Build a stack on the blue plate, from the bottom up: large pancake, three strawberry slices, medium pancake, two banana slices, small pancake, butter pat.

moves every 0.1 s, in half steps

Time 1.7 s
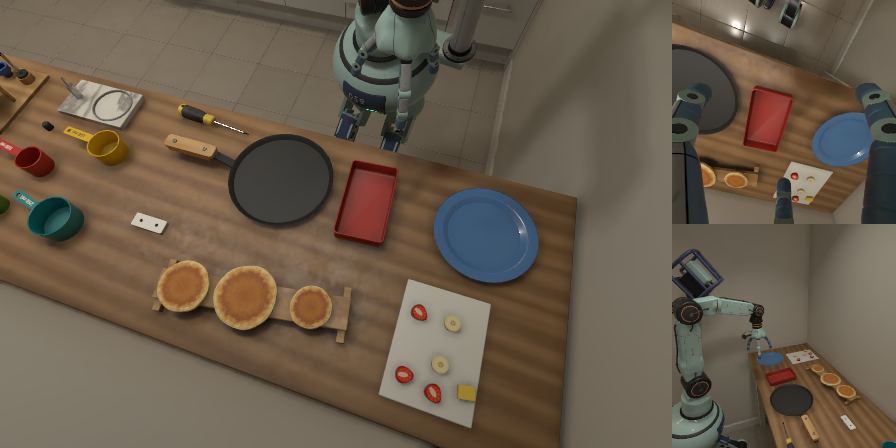C567 R522620370500600500587500451142t500418647i571541647m429541647e514541454

hold
R500494500
R500482500e500482500
R500466500e500464500
R499452496e501454501
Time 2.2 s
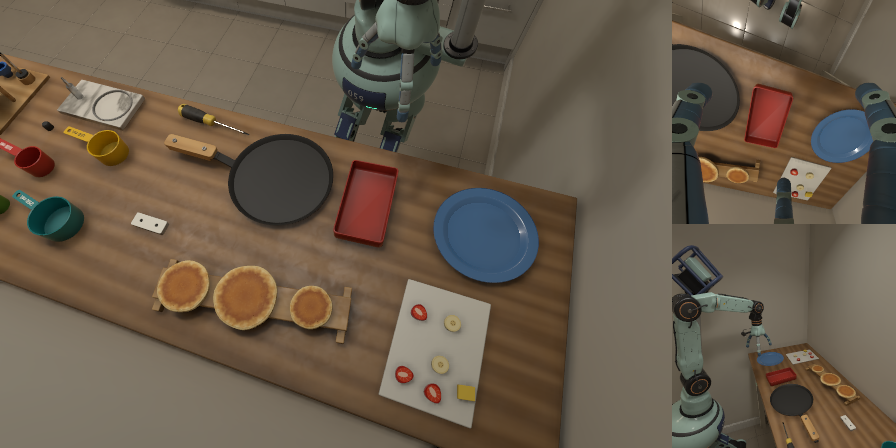C567 R522614370500600500587500451142t500418647i571541647m429541647e514538454

R497444497500500500500e501454501
R500448500e501454501
R500458500e503454500
R500462497e501454499
R499462499e503454500
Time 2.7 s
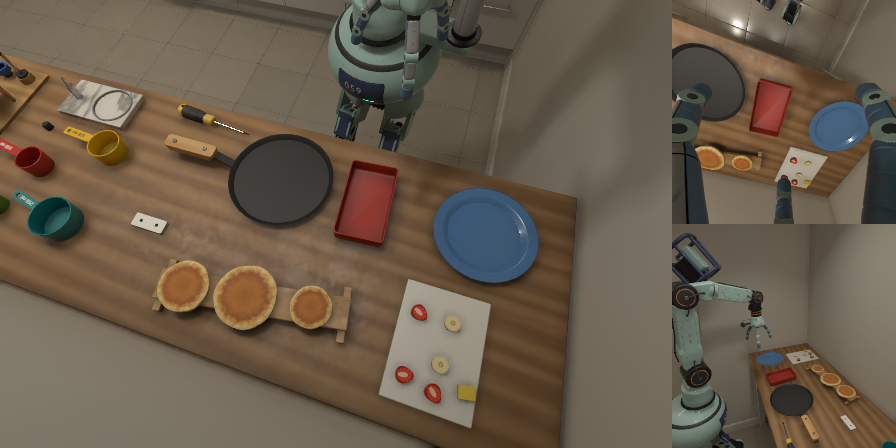C567 R522601369500600500587500451142t500418647i571541647m429541647e514525454

R500468500e503454500
R501482501e503458497
R503496503
hold
R501502504
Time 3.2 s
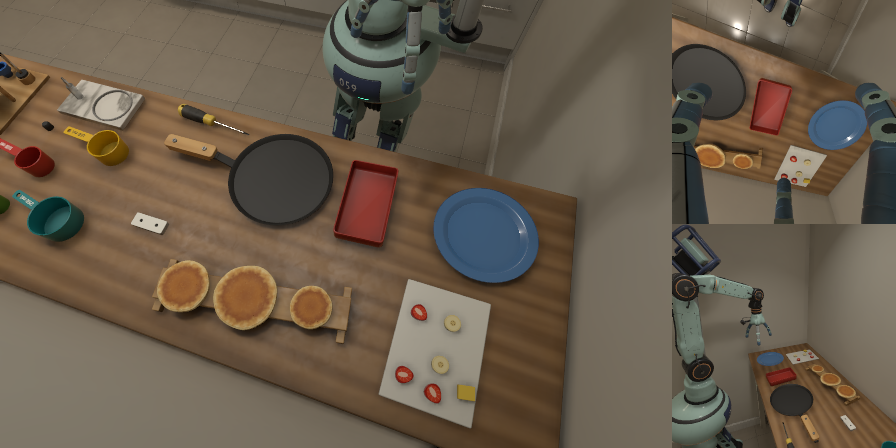C567 R522599369500600500587500451142t500418647i571541647m429541647e515517454

hold
hold
hold
B502504500
B505509500
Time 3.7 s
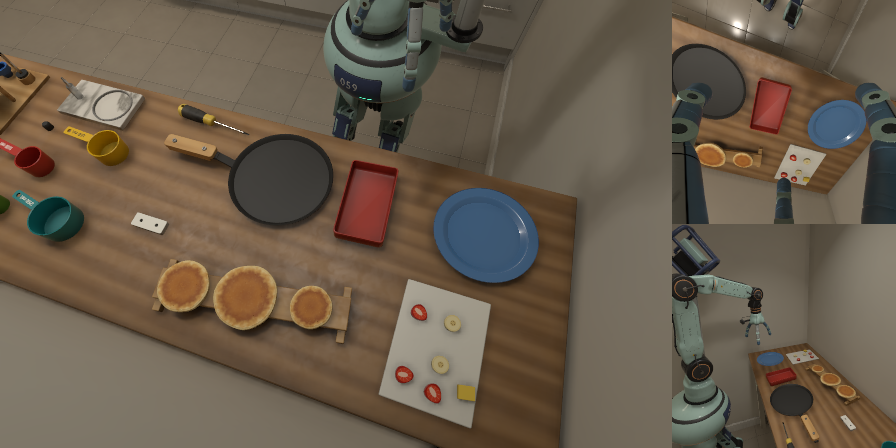C567 R522598369500600500587500451142t500418647i571541647m429541647e515517453

B507514500
B510519501
B512524501
B514529501
B516532500
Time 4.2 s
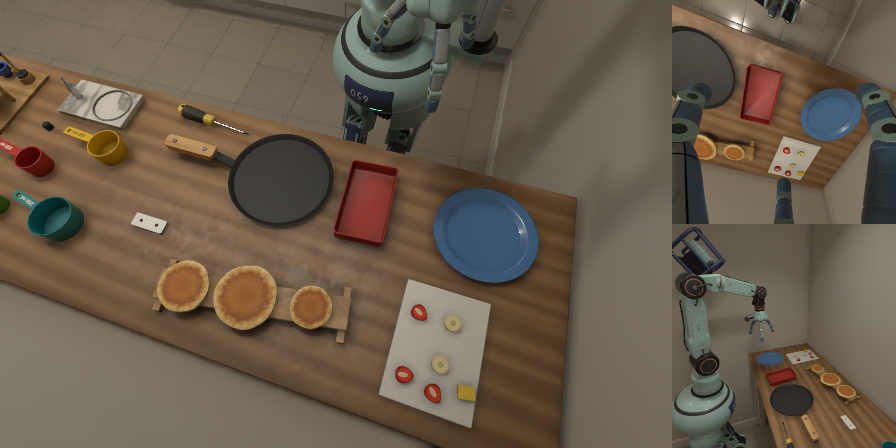C567 R531598357500600500587500451142t500418647i571541647m429541647e522517443

B517534500
B518535501
B518536501
B518536501
B517535501
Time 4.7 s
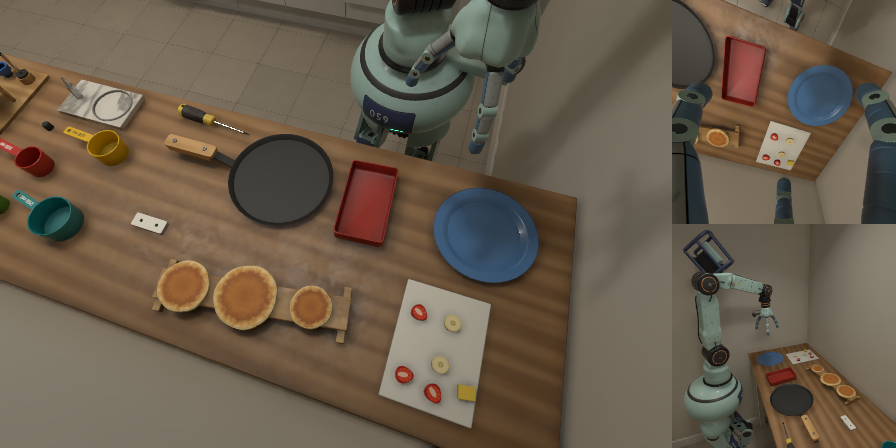C567 R543598339500600500588500452142t500418647i571541647m429541647e534517425

B517533501
B515530500
B513527500
B511523501
B510518501
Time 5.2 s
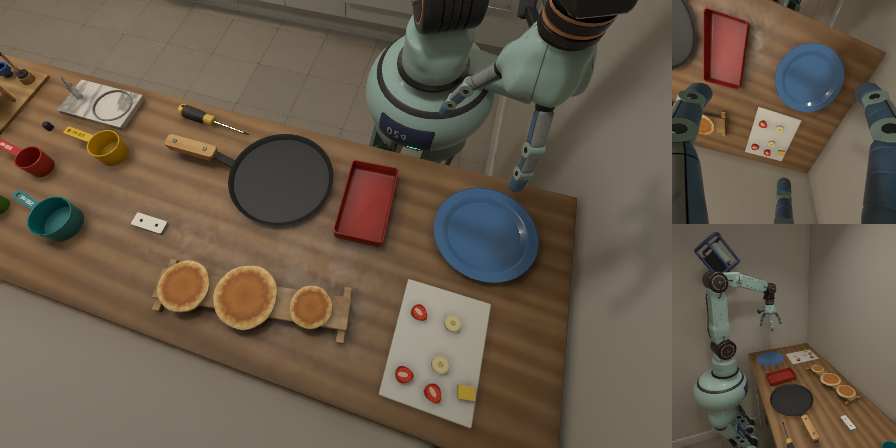C567 R553598325500600500588500452142t500418647i571541647m429541647e545517411

B507513500
B504508500
hold
hold
hold
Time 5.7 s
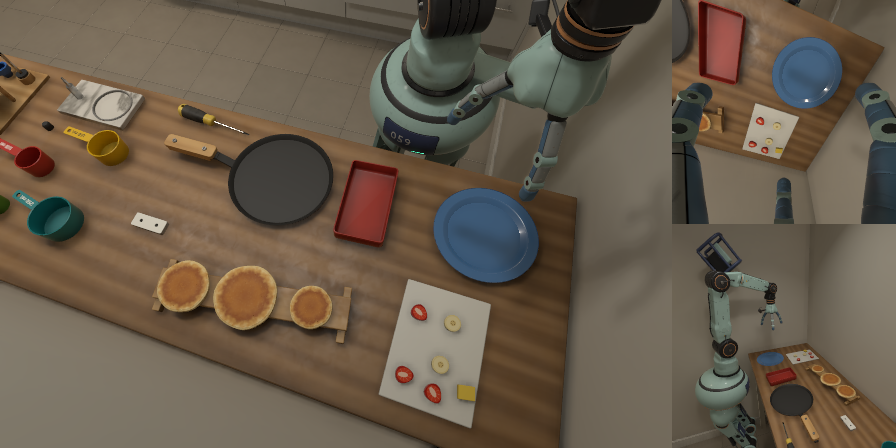C567 R555598323500600500588500452142t500418647i571541647m429541647e547517407

hold
hold
hold
hold
Rt500501500i499500500m501500500
R494502497500508500500t500512500i490494500m510494500
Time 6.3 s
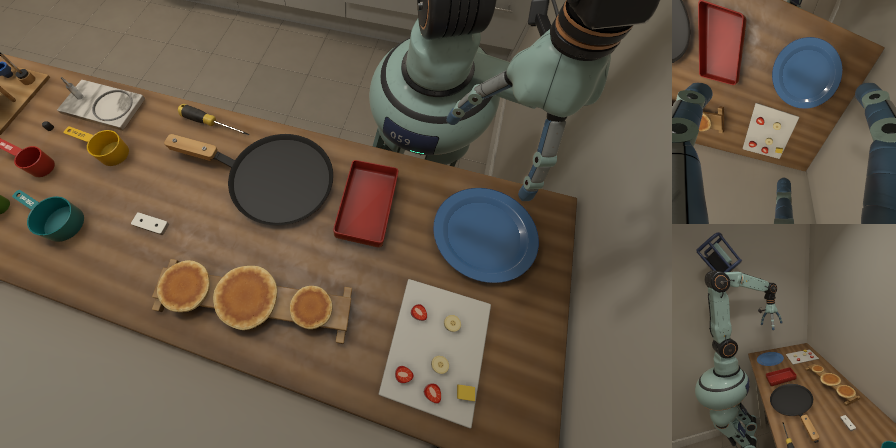C567 R555598323500600500588500452142t500418647i571541647m429541647e547517407

R489506494501516501500
R482510490503526503500t500510499i491495499m509495499
R475514486503536503500t500507499i491495499m509495499
R468516481504546504500t500506500i490495500m510494500
R459520478506554506500t500505500i490494500m510494500
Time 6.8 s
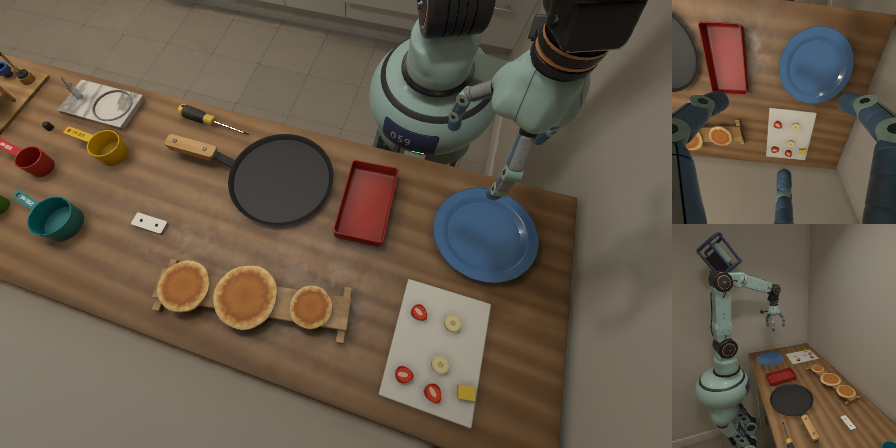C567 R549601320498600503570504429111t500435646i554532646m446531646e547518402

R454524475506562506500t500506500i489494500m511494500
R451526475507566504500t500507500i490494500m510494500
R449526477507568504500t500508500i490494500m510494500
R449526477508566503500t500509500i490494500m510494500
R449526477510566502500t500509500i490494500m510494500
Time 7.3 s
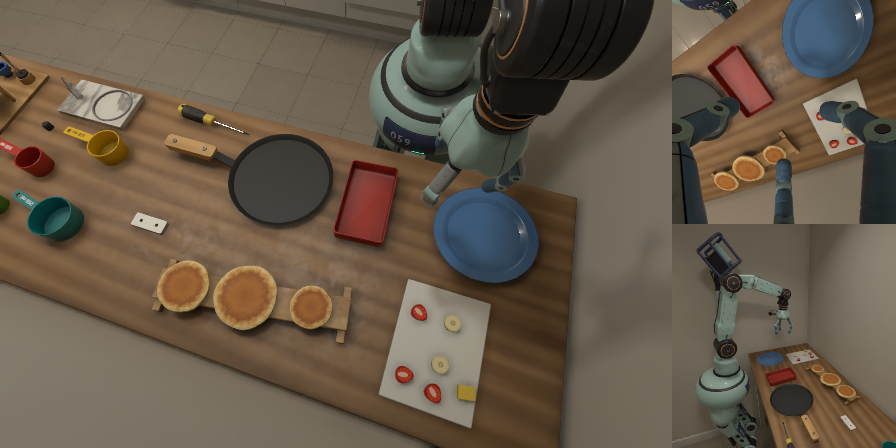C567 R536608314499599512516512402081t500446646i539523647m461522647e545520388

R448528478510568502500t500509500i490494500m510494500
R448528478510568502500t500511500i490494500m511494500
R449526480510568499500t500512500i496497500m505498500
R449528482509566497500t500512500i496497500m505498500
R448528484507566496500t500512500i497498500m503498500
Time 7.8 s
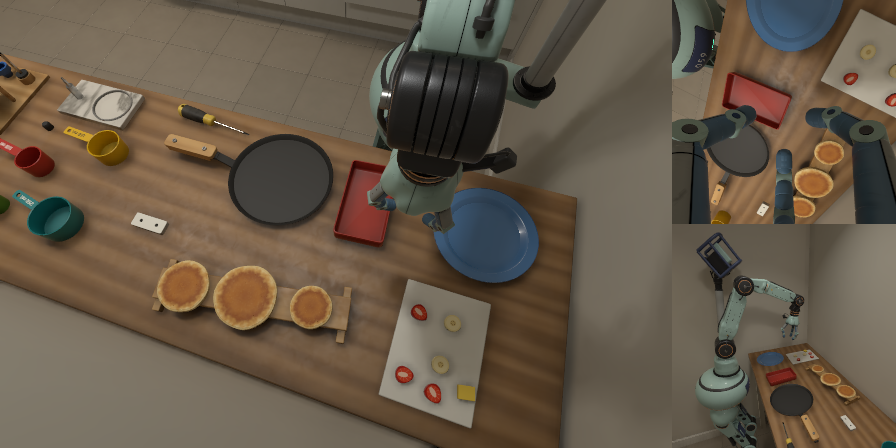C567 R522615308510598519454522414052t500463647i528516647m473516647e538526374

R446528485509568494500t500505498i490495497m510494497
R445530487509568492500t500504500i498499500m501499500
R446530488506566492500t500507498i492496497m508495497
R448530489506568492500t500514496i485491493m515491493
R448530492504568490500t500500501i503502501m497502501
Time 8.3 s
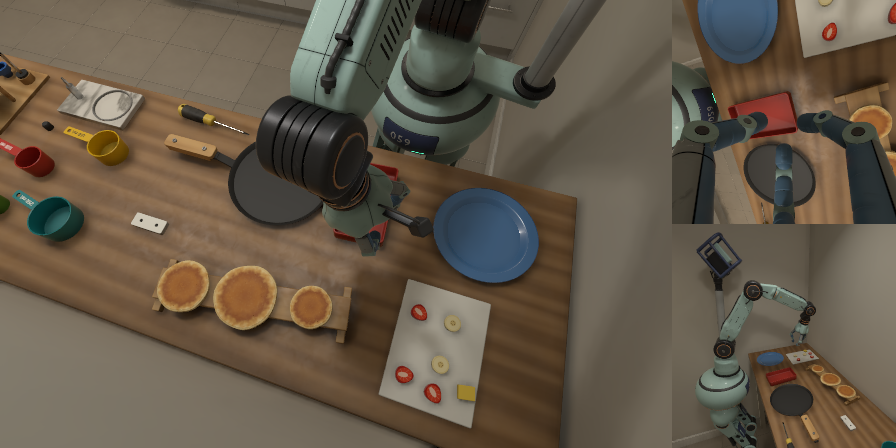C567 R508623304529595514414532461026t500476644i517510643m484509643e527532367

R448532492502566487500m491505503
R448532495502566487500
R446532496500568486500
R445534501497568486500
R448534504495566486500
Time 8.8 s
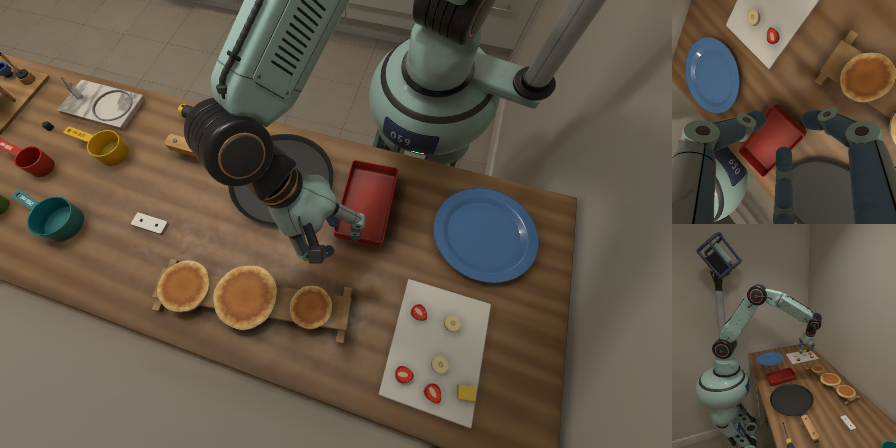C567 R494632302543590491413544519041t500471647i525514646m475514646e516536367

R449534508495566486500
R448536509492568486500
R448536512489568486500
R449536513487566487500
R449538513485566490500
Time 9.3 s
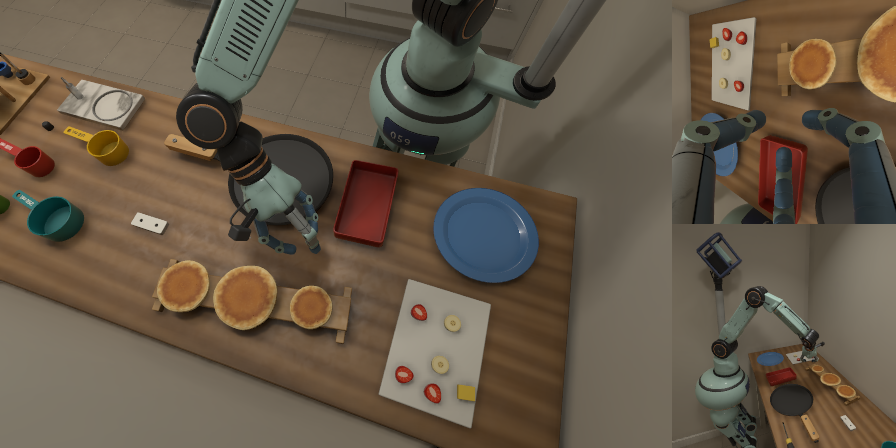C567 R479641304539581456447559561042t500471647i525515646m475514646e508537373

R446540513485566493500
R445540512483566494500
R445540512482564496500
R443540511484562498500
R446538508486554500500
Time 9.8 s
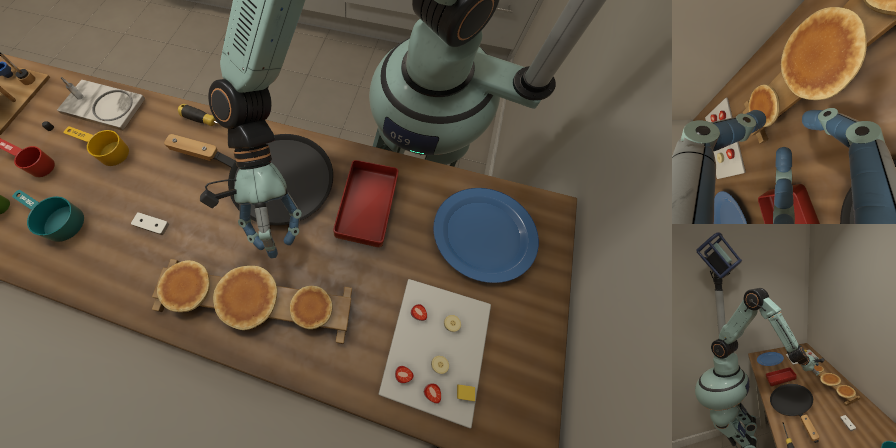C567 R463652306508570429493571570042t500471647i525515646m475514646e503539376

R449534505487544501500
R453530501491536503500
R465520498494522503500
R476512495497510503500
R487504496
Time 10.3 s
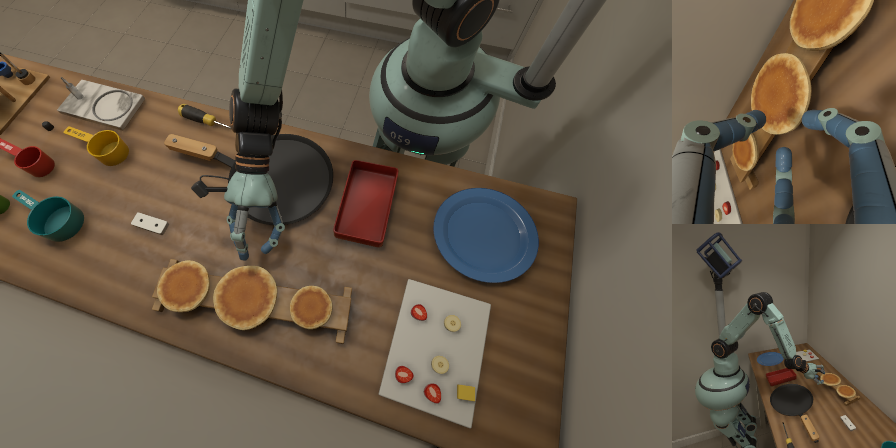C567 R451659307487565425512576564042t500471647i525515646m475514646e497543374

R497500497
hold
hold
R501508496
R503520494
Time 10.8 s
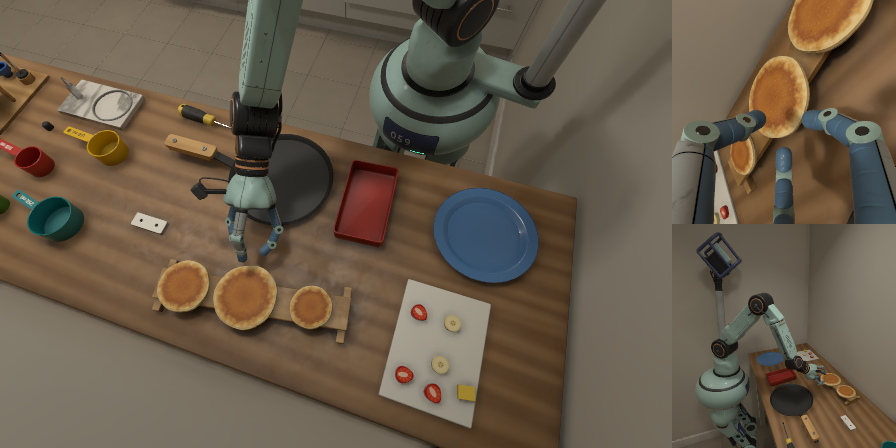C567 R451660306486565425511576564042t500471647i525515646m475514646e497544373

R502530493
R502536490497500500500
R500536489
R500532492
R499520496
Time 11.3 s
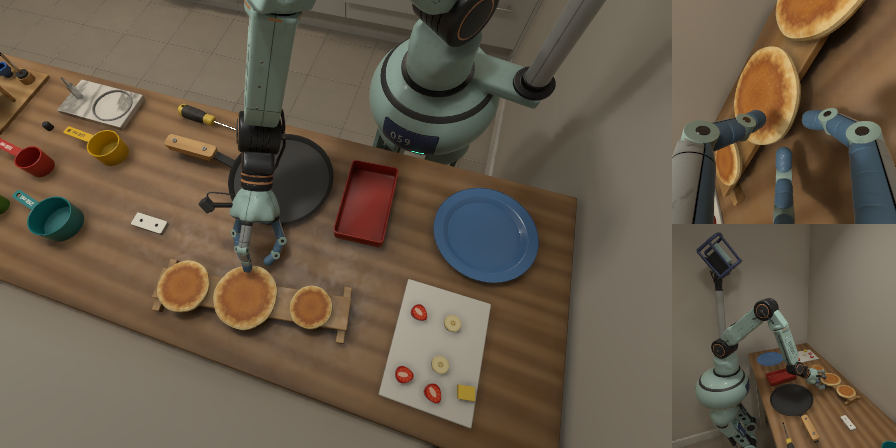C567 R451669304487564424511577563042t500471647i525515646m475514646e492551369

R500512497
hold
hold
hold
R501510496t500505500i496498500m504498500
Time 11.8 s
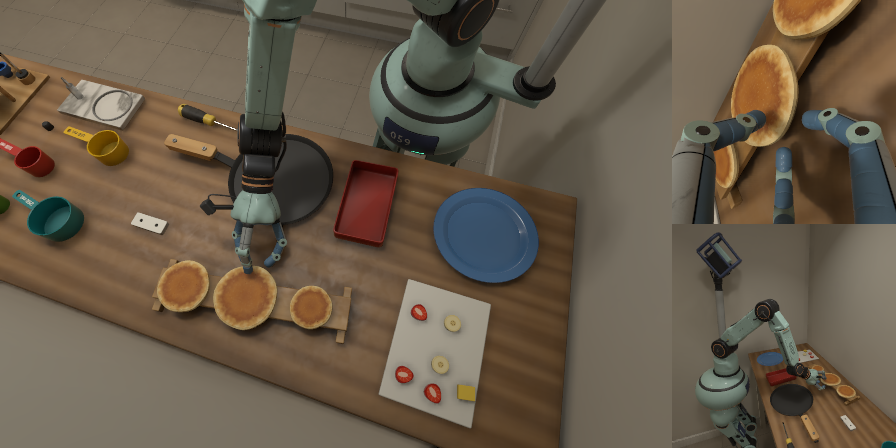C567 R451670303486564424511577563042t500471647i525515646m475514646e492552369

R502518490503500500500
R499514484t500505500i496498500
R497504480t500505500i496498500m504498500
R496500482t500505500i496498500m504498500
R496500484t500505500i496497500
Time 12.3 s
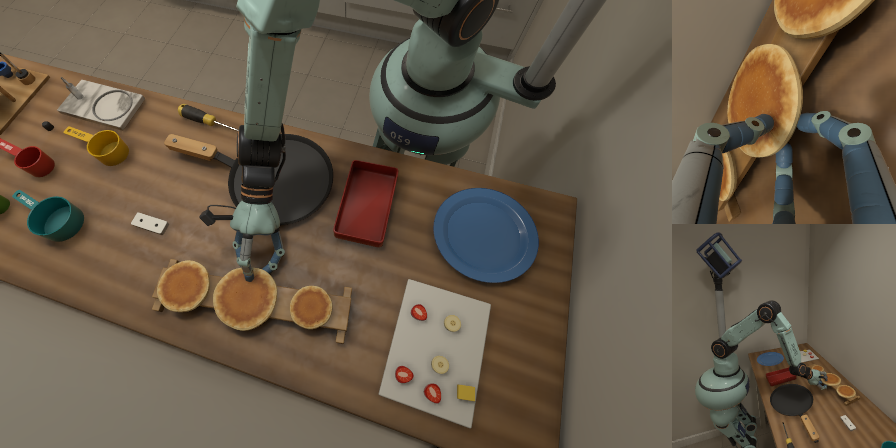C567 R450672299486565425511576564026t500481646i519511646m481511646e491554366

R499498490t500505500i496497500m504498500
R500494494t500504500i496497500m504498500
R500492497t500504500i496497500m504498500
R500494500t500505500i496497500m504497500
R500494500i495497500m504497500
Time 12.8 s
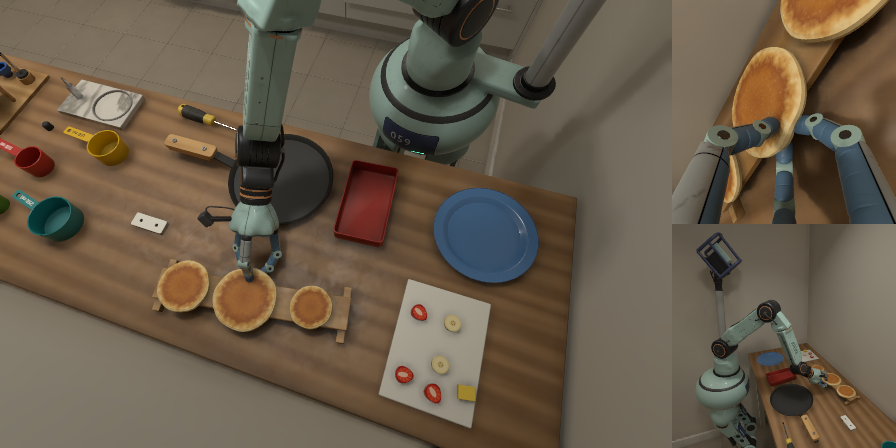C567 R450671298486565425511576564015t500487647i514508647m486509647e492553366

Rt500505500i495497500m504497500
R500496500t500505500i495497500m505497500
Rt500506499i494497499m505497499
Rt500507499i493496499m506496499
Rt500507499i493496499m506496499
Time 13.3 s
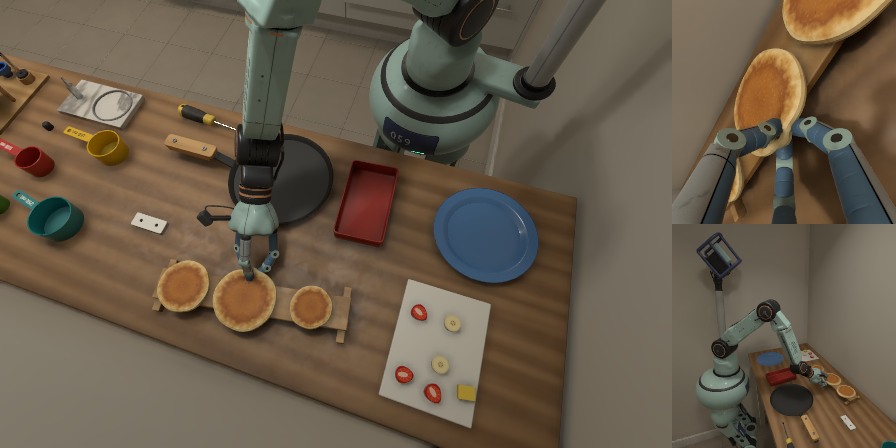C567 R450670298486565425511576564006t500491648i509506649m489507648e493553366

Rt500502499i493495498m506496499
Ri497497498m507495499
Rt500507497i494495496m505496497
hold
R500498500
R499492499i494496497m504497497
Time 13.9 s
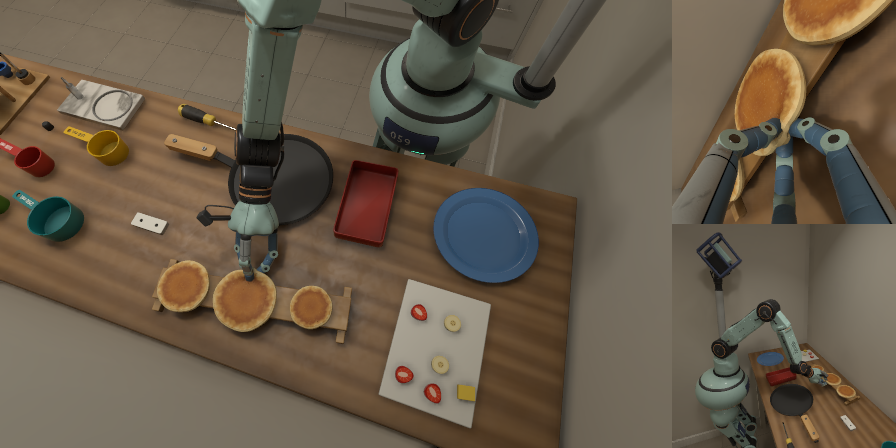C567 R450670298486565425511576564004t500491649i508506648m491506648e493553366

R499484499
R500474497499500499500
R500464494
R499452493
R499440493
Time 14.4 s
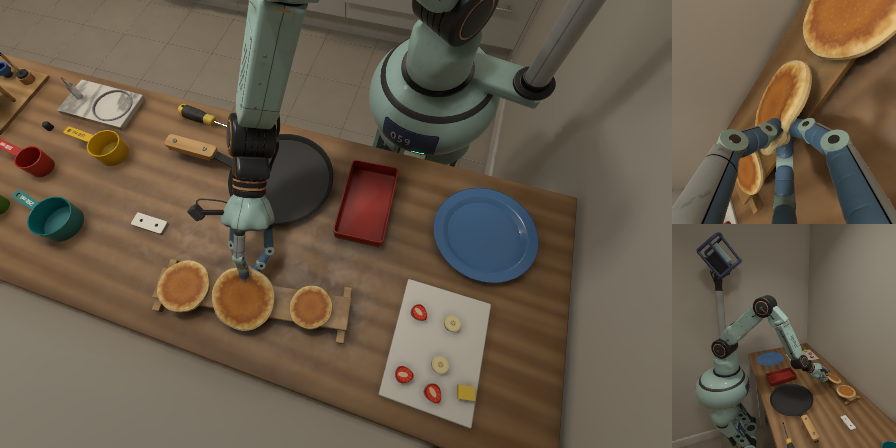C567 R450660297487564425512577563004t500491649i508506648m491506648e496548368

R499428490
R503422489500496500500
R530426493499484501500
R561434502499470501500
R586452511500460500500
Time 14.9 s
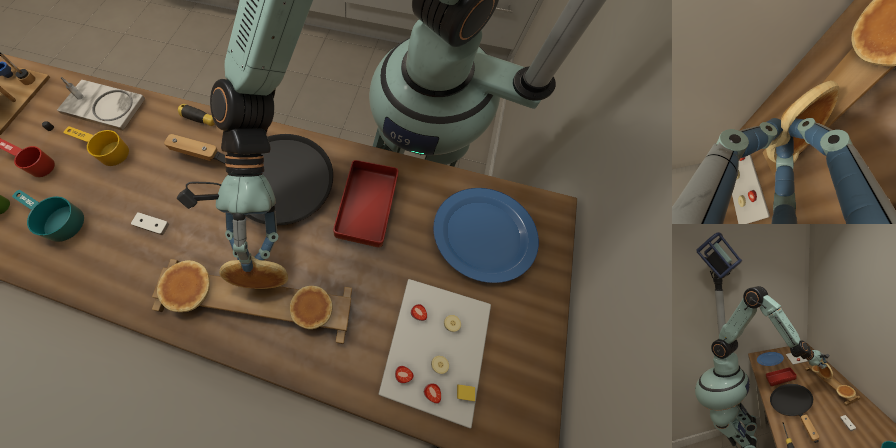C567 R459641296498564423501577564004t500491649i508506648m491506648e507537375

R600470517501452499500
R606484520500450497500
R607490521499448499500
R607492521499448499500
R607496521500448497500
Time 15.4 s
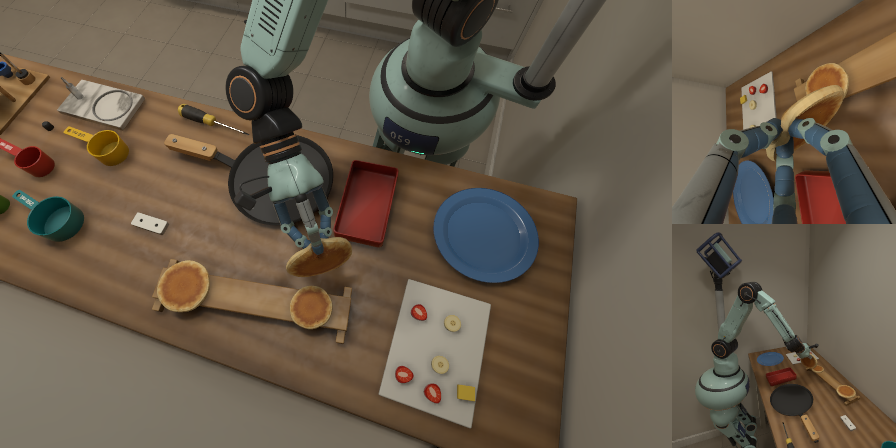C567 R489637301532564430472577558003t500492649i508506648m491506648e514531378

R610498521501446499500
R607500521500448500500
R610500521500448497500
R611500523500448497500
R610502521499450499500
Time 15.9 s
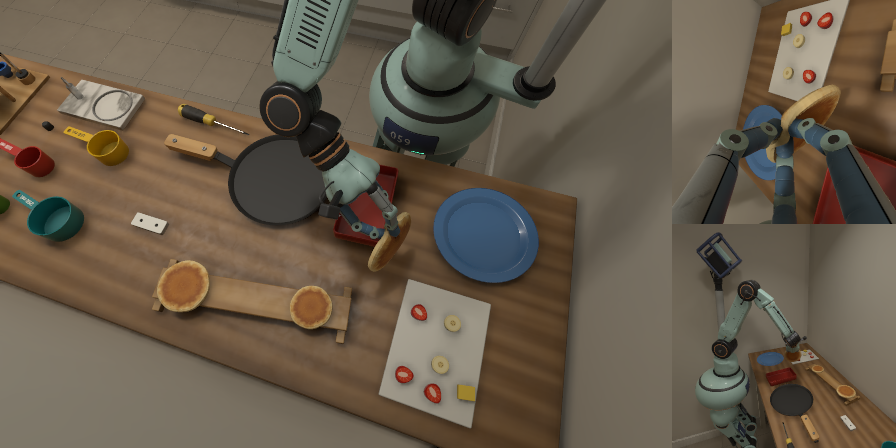C567 R517637307558564450451577541003t500492649i508506648m491506648e520530376

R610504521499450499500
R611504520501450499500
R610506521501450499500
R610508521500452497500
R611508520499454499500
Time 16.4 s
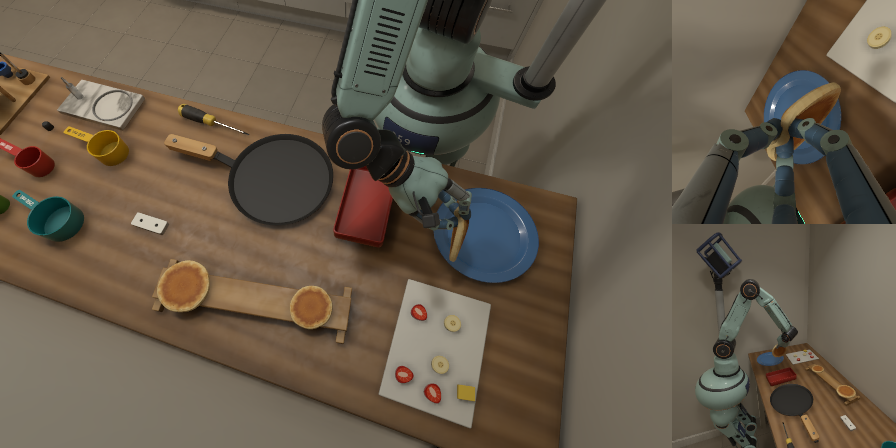C567 R550638314575564484437576513003t500492648i508506648m491506648e528529371

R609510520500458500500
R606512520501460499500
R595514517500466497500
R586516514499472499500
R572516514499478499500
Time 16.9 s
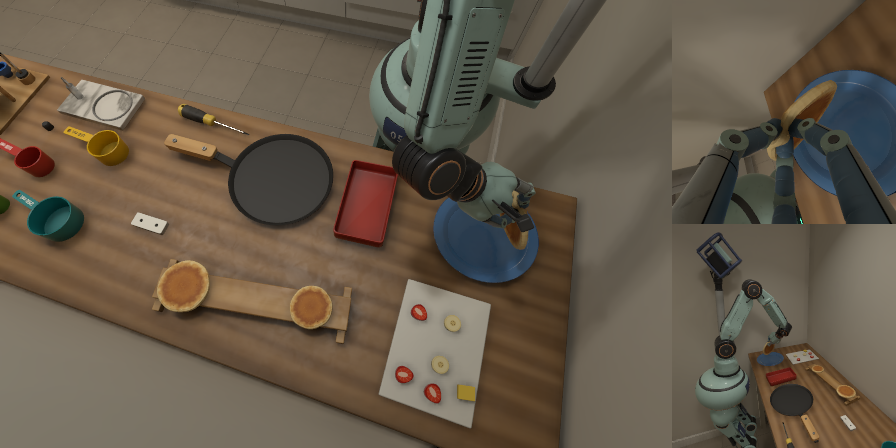C567 R576642320576565509436576492003t500492648i508506648m491506648e537531364

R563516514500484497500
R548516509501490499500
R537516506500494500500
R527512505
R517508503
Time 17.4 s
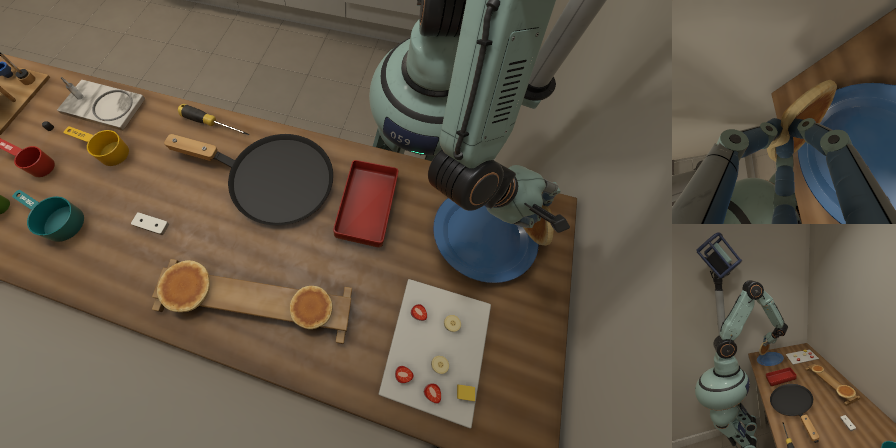C567 R587646322575564514437577488003t500492648i508506648m491506648e542533360

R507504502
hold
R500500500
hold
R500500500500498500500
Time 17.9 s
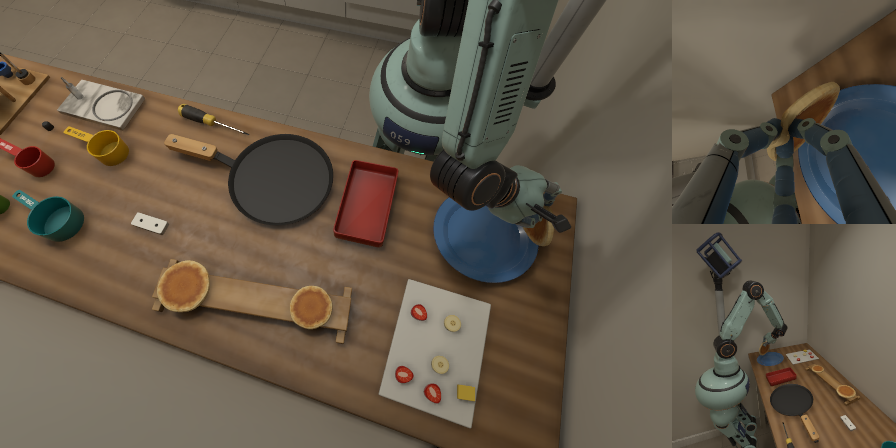C567 R588646322575564514437577488003t500492648i508506648m491506648e543533359

hold
R499504501
R496512501
R489520503
R482526501
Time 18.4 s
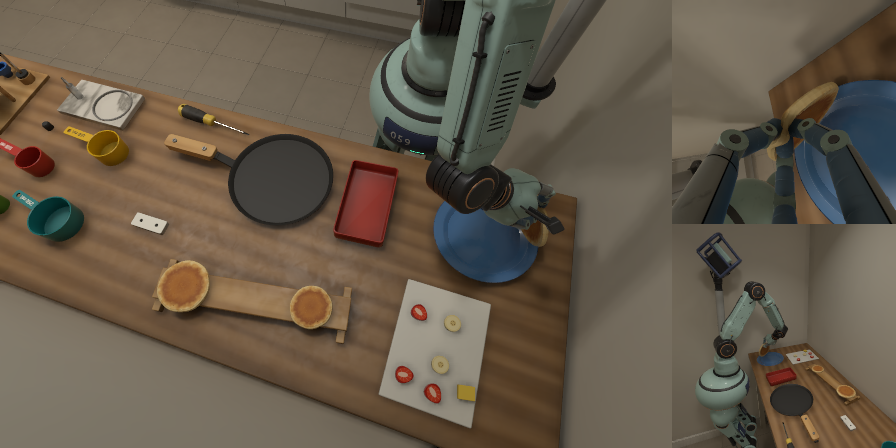C567 R586650322575564515437577487003t500492648i508506648m491506648e542534357

R473528498
R463530497
R456528492
R455526491
R455526491
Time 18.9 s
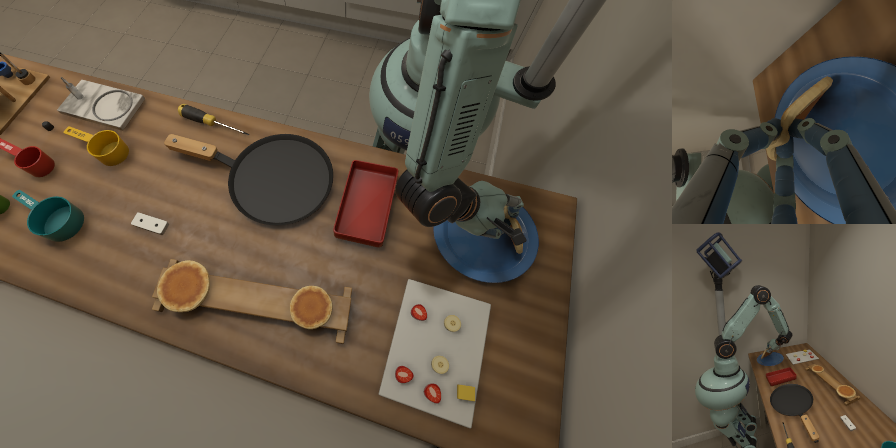C567 R575657321575564515437577487003t500492648i508506648m491506647e536540352

R456528492
R459530492
R461534491
R465536492
R468536492
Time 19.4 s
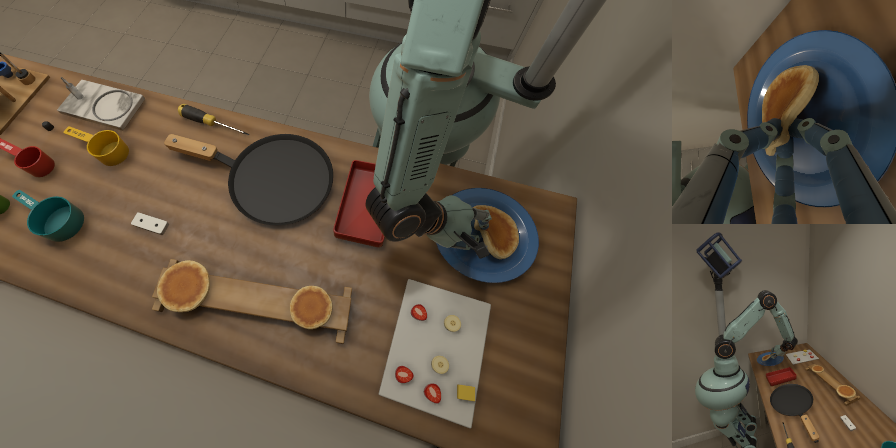C567 R564666319575564515437577487003t500492648i508506648m491506647e528547346

R475530494
R480526497
R486522500
R490516498
R494510497
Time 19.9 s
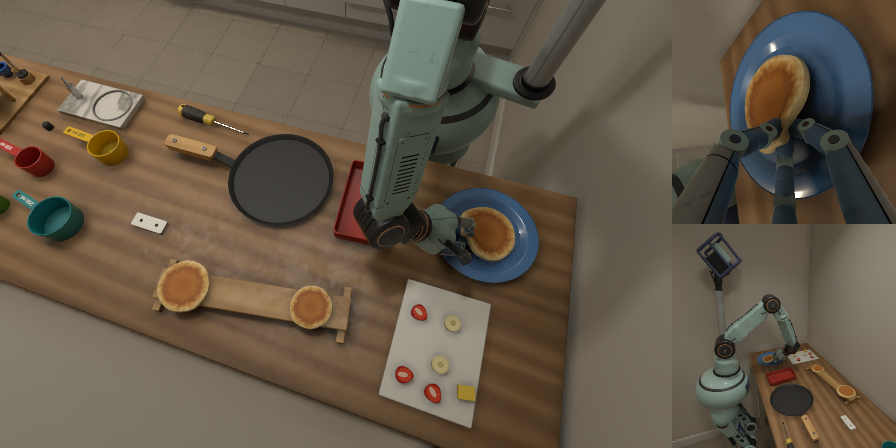C567 R560672318575564515437577487003t500492648i508506648m491506647e524553342

hold
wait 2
Rt500504497i496496497m502497498
R499500501t500496498i503500498m496501499
R496500501t500487498i511505498m490505499
R493498498t500485499i513507499m488506500
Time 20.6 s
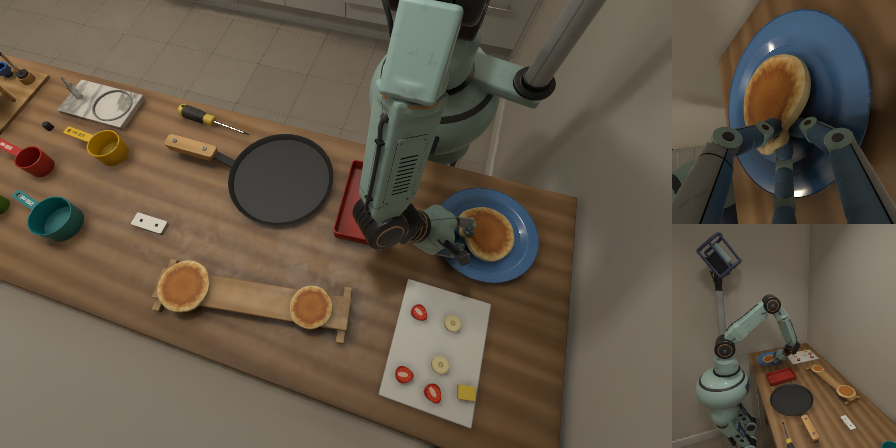C567 R559672318575564515437577487011t500487647i511507647m488507646e524553342

R485494496t500488500i511506500m490505500
R476488495
R472476494
R473464493
R475448491501500501500
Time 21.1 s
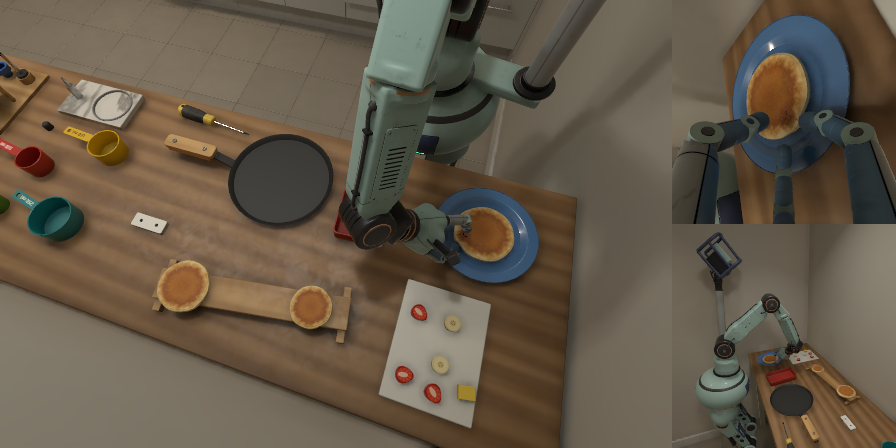C567 R554668316575564515437577487034t500475647i521513647m478512646e522551345

R478440486500498506500
R479448473498500516500
R479458462495500524500
R482472462494500525500
R488484467495500521500
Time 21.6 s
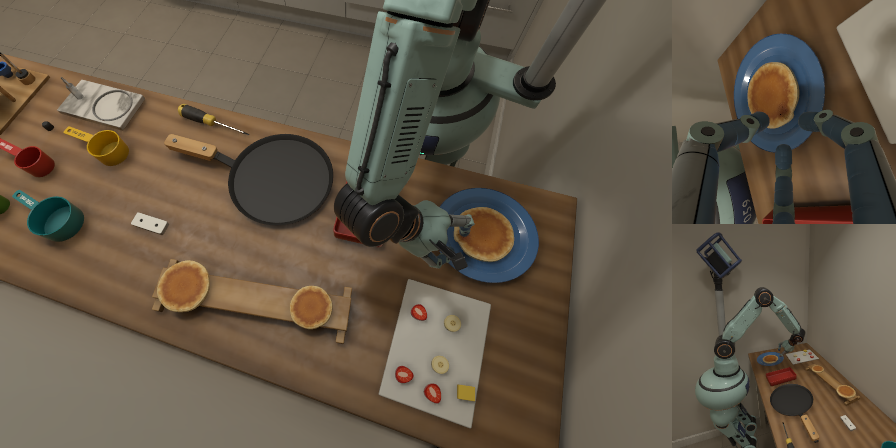C567 R547655309564576513426565485034t500475647i522513647m478512646e527542353

R493492482498500513500
hold
hold
hold
Rt500497501i503501501m498502501
Rt500484504i514508504m486508504
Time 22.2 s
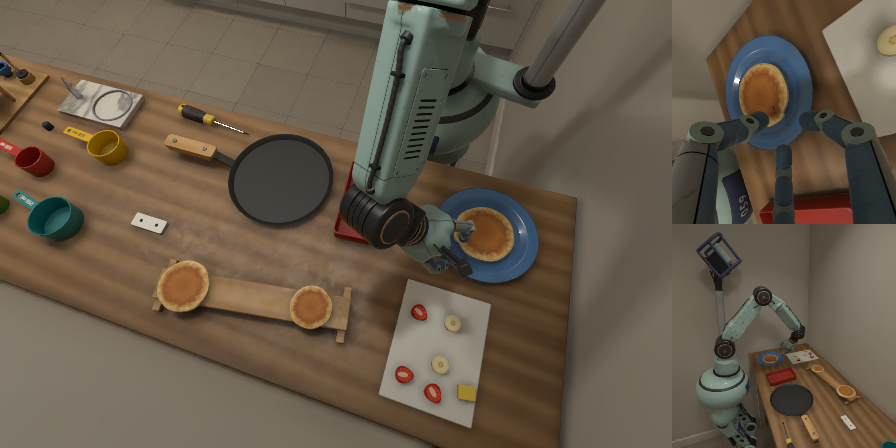C567 R546654306560579512422561485035t500474647i522513647m478513647e528540353

Rt500465505i532518505m469518505
Rt500455500i539523500m461523500
Rt500463496i535520495m465521495
Rt500477495m478513495
Rt500488497
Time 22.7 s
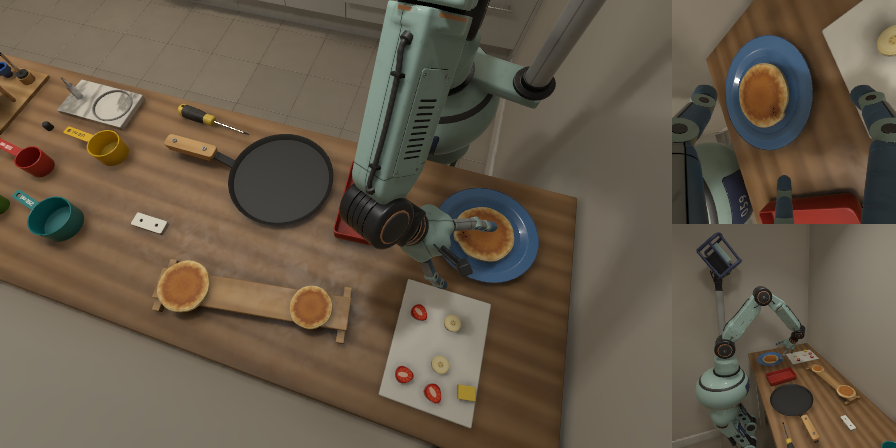C567 R546654306560579512422561485142t500420647i568539647m431540647e528540353

hold
Ri502501500
Rt500501500
R499502493499500504500t500514500i489494500m511494500
R493502482496500513500t500513500i489494500
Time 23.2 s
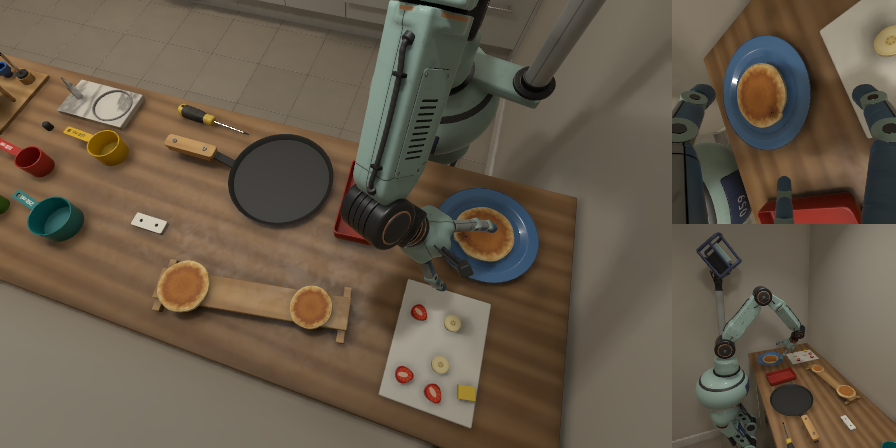C567 R546654306559580512422560485142t500421647i568539647m432540647e528540353

R490502473496500518500t500510499i491495499m509495499
R491502470495500521500t500506499i491495499m508495499
R491502470495500521500t500506500i490494500m509494500
R490502473495500521500t500506500i489494500m510494500
R489504472495500521500t500506500i489494500m510494500
